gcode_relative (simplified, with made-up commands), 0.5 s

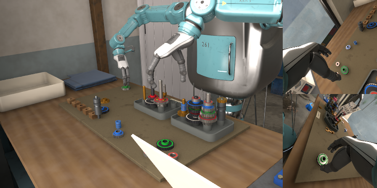R 365 -383 855, 0 0 -100, 46 89 0, 60, tips 15 9 125, 24 84 126, 6 84 125. L 567 150 1013, -1 0 -100, -94 34 1, 79, tips 15 0 124, 24 -94 125, 6 -94 125. Base. Camera 1048 652 1227, -57 -75 -34, -78 62 -6

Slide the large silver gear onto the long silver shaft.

T1 G91 G1 X-0.3 Y-0.6 Z-4.9 A0.0 B0.0 C0.0 S60.1
